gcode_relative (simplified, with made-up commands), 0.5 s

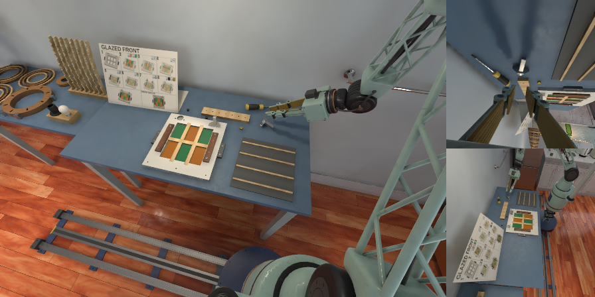R 718 148 971, 23 77 -60, -96 28 0, 32. Base. Camera 49 226 1582, 55 14 -82, 24 -97 0

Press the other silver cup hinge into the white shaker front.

G91 G1 X2.1 Y-9.3 Z-43.7 A1.5 B-0.6 C-3.3 S31.6
